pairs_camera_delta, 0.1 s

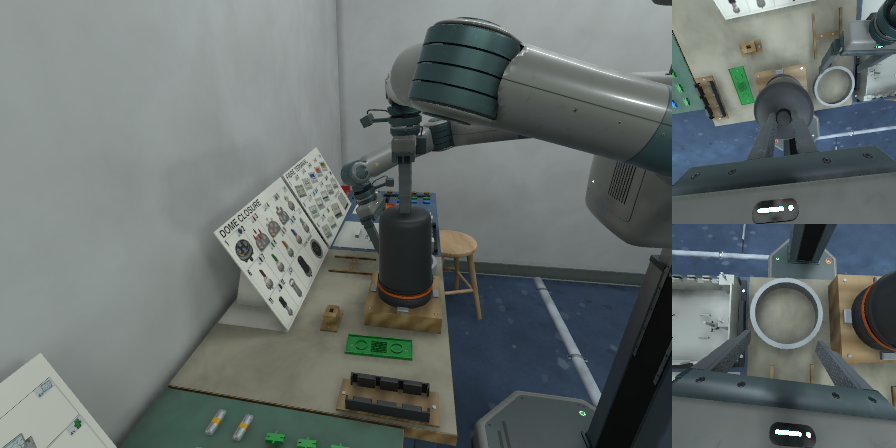R 169 74 1118, 43 87 23, -35 40 -85, 122. L 162 -44 832, 8 91 40, 24 -41 88, 27. Base. Camera 601, -4 -91 -41

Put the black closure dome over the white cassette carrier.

R: position x=+0 y=+0 z=+0 | L: position x=+6 y=+3 z=+0 rotation rx=+0.4 ry=-0.5 rz=+0.9 grip=-13 | base forward=+0 left=+0 turn_left=+0.0
